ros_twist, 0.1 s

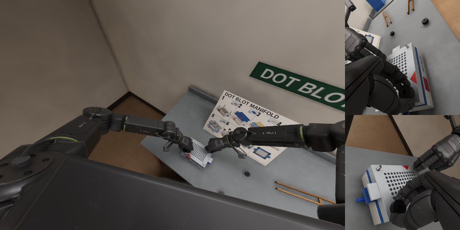R 361 -160 84, 0 0 -100, -23 97 0, 17, tips 13 23 105, 20 53 105, 5 52 104, -9 36 47, -18 35 43. L 334 -11 85, 0 0 -100, 3 100 0, 18, tips 12 -23 105, 20 -53 105, 5 -54 105, -9 -36 47, -18 -35 43. Base. Camera 123 15 749, 54 12 -83, 22 -98 0

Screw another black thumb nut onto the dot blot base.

right_twist: {linear: {x: 0.001, y: -0.008, z: -0.015}, angular: {x: 0.00, y: 0.00, z: 0.00}}
right_gripper: {position: 0.002}
right_thumb: {thumb_x: 0.000, thumb_y: 0.000, thumb_z: 0.000}
right_index: {index_x: 0.000, index_y: 0.000, index_z: 0.000}
right_middle: {middle_x: 0.000, middle_y: 0.000, middle_z: 0.000}
right_ring: {ring_x: 0.000, ring_y: 0.000, ring_z: 0.000}
right_little: {little_x: 0.000, little_y: 0.000, little_z: 0.000}
left_twist: {linear: {x: 0.002, y: -0.007, z: -0.024}, angular: {x: 0.00, y: 0.00, z: 0.00}}
left_gripper: {position: 0.003}
left_thumb: {thumb_x: 0.000, thumb_y: 0.000, thumb_z: 0.000}
left_index: {index_x: 0.000, index_y: 0.000, index_z: 0.000}
left_middle: {middle_x: 0.000, middle_y: 0.000, middle_z: 0.000}
left_ring: {ring_x: 0.000, ring_y: 0.000, ring_z: 0.000}
left_little: {little_x: 0.000, little_y: 0.000, little_z: 0.000}
cmd_vel: {linear: {x: 0.000, y: 0.000}, angular: {z: 0.00}}
